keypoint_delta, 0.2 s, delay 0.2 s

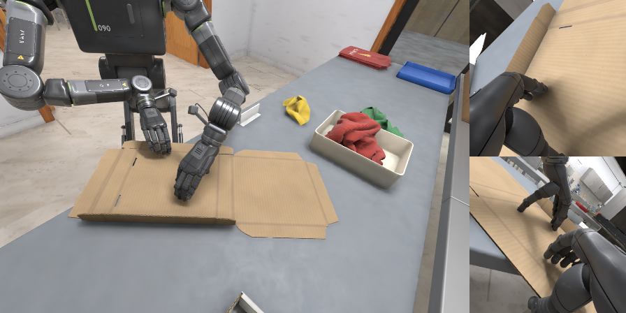R -187 519 554, 21 90 -38, 43 -44 -79, 59, tips 16 8 124, 21 83 125, 4 83 125, -12 84 121, -28 85 109. L -70 511 410, 0 100 -3, 62 3 78, 96, tips 15 12 122, 21 -104 125, 4 -107 125, -13 -107 122, -28 -103 103. Base. Camera 526, 7 69 72, 99 -11 0

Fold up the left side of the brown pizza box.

R501489498505493488493506511t497505500i500500500m500500500r500499500l500501500 L499519501496496501506502514t500496501i500498500m500503502r500500500l500498500 B500500500
